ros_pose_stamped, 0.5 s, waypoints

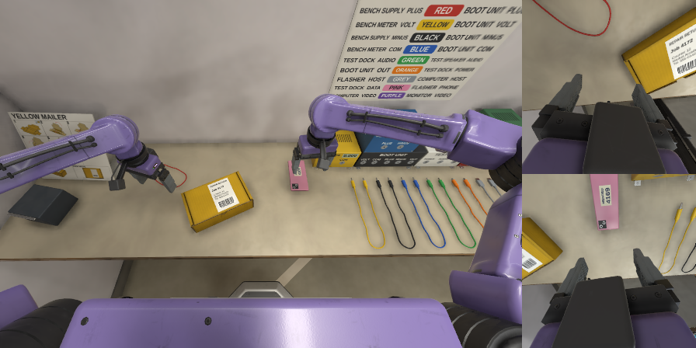R 489 -152 180, 0 0 -100, 11 -99 0, 85. L 444 322 158, 0 0 -100, -30 -95 0, 94. Base. Head 0 56. Camera 122 1 686, 56 0 -83, 0 -100 0
right_pose: {position: {x: 0.4891, y: -0.1516, z: 0.1802}, orientation: {x: 0.998, y: 0.057, z: 0.002, w: 0.001}}
right_gripper: {position: 0.0853}
left_pose: {position: {x: 0.4442, y: 0.3221, z: 0.1581}, orientation: {x: 0.988, y: -0.154, z: -0.001, w: 0.002}}
left_gripper: {position: 0.0940}
base: {forward: 0.0000, left: 0.0000, turn_left: 0.000}
head: {pan: -0.001, tilt: 0.978}

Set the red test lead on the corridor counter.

right_pose: {position: {x: 0.4506, y: -0.1537, z: 0.1979}, orientation: {x: 0.998, y: 0.057, z: 0.001, w: 0.001}}
right_gripper: {position: 0.0940}
left_pose: {position: {x: 0.3835, y: 0.2577, z: 0.1825}, orientation: {x: 0.992, y: -0.125, z: -0.004, w: 0.001}}
head: {pan: -0.003, tilt: 0.977}
